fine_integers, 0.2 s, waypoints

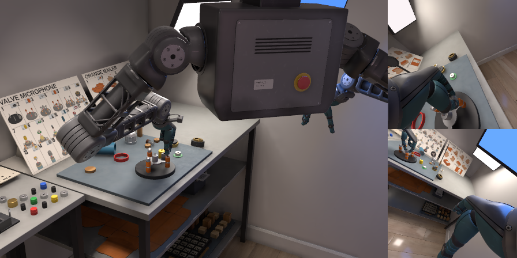R 330 -419 168, 0 0 -100, 86 50 1, 96, tips 15 -12 123, 21 106 124, 4 106 125, -13 107 122. L 405 153 94, -4 4 -100, -86 50 5, 3, tips 16 -33 124, 16 -59 125, 6 -44 66, -10 -41 59. Base. Camera -975 498 738, 89 -28 -37, -29 -96 3
32974,-41862,16829,15654,27216,79,9600,1495,-1204,12306,2112,10566,12424,395,10634,12532,-1255,10669,12162,40476,15347,9379,15593,-27074,-807,342,1551,-3296,12413,1570,-5883,12527,641,-4392,6637,-983,-4143,5882,0,0,0

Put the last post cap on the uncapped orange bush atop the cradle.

32987,-41845,16826,15653,27219,84,9600,1492,-1200,12307,2112,10562,12425,393,10631,12533,-1256,10666,12164,40470,15356,8779,15588,-27076,-913,0,1625,-3708,12276,1624,-5430,12422,633,-4445,6595,-984,-4135,5880,1,0,1
